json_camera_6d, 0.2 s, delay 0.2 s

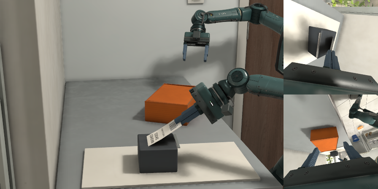R 233 -159 1927, -15 91 -39, 98 7 -20, 80. L 111 78 1284, -82 56 13, -58 -77 -27, 0. Base. Camera 600, -1 -96 -30
{"right": {"position": [0.233, -0.159, 1.927], "rotation": [0.151, 0.411, 0.899, 0.978, 0.073, -0.198], "gripper": 0.080}, "left": {"position": [0.111, 0.078, 1.284], "rotation": [0.048, 0.293, -0.955, -0.575, -0.773, -0.266], "gripper": 0.000}, "base": [0.000, 0.000, 0.000]}

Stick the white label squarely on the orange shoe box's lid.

{"right": {"position": [0.233, -0.160, 1.927], "rotation": [0.151, 0.411, 0.899, 0.978, 0.073, -0.198], "gripper": 0.080}, "left": {"position": [0.098, 0.040, 1.272], "rotation": [0.048, 0.293, -0.955, -0.574, -0.775, -0.266], "gripper": 0.000}, "base": [0.000, 0.000, 0.000]}
